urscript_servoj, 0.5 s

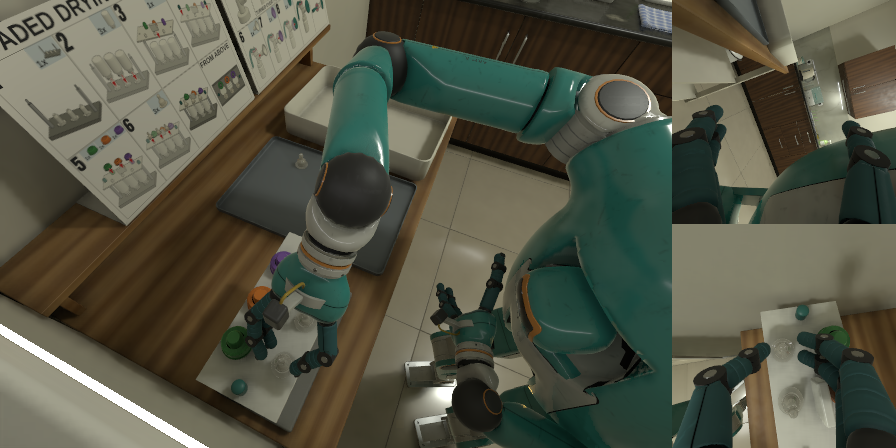R joints 96 51 -63 110 -104 68 -63, 514 15 197, 36 43 -83, 81 -58 5, 29, tips 0 -24 145, 12 22 146, -12 23 146. L joints 2 -1 -31 120 72 -83 87, 159 -140 45, -31 -94 -12, -40 1 92, 126, tips 0 75 145, 12 -74 147, -12 -74 147. Torso joints 452. Base. Camera 472 116 630, -8 -56 -82, -100 8 4
servoj([1.6819, 0.8828, -1.0914, 1.9159, -1.8199, 1.1857, -1.0948]) # right
rq_move(196) # right
set_thumb([0.000, -0.024, 0.145]) # right
set_index([0.012, 0.022, 0.146]) # right
set_middle([-0.012, 0.023, 0.146]) # right
servoj([0.0333, -0.0110, -0.5484, 2.0994, 1.2505, -1.4407, 1.5259]) # left
rq_move(0) # left
set_thumb([0.000, 0.075, 0.145]) # left
set_index([0.012, -0.074, 0.147]) # left
set_middle([-0.012, -0.074, 0.147]) # left
set_torso([0.452])
set_base([0.000, 0.000, 0.0000])

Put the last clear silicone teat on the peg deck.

servoj([1.6517, 1.1575, -0.9906, 2.0640, -1.7263, 1.2531, -0.9967]) # right
rq_move(187) # right
set_thumb([0.000, -0.026, 0.145]) # right
set_index([0.012, 0.024, 0.146]) # right
set_middle([-0.012, 0.025, 0.146]) # right
set_base([0.000, 0.000, -0.0001])
